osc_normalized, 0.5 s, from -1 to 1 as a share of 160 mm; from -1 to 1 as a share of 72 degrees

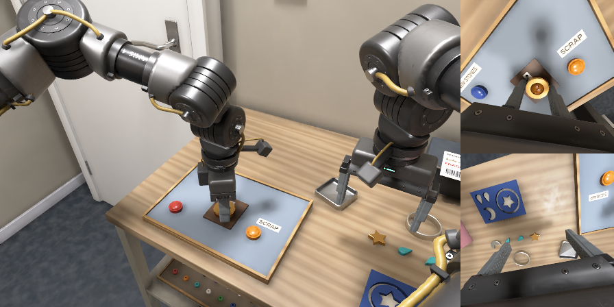R 576 -294 116, 0 0 -100, 0 100 0, 110. L 513 -21 33, 0 0 -100, -82 -58 0, 44. Camera 126 -305 546, 65 44 -61, 53 -85 -4

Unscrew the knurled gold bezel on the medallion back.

[0.000, 0.000, 0.000, 0.000, 0.000, 0.000, -1.00, -0.004, -0.004, 0.014, 0.000, 0.000, 0.000, 0.38]
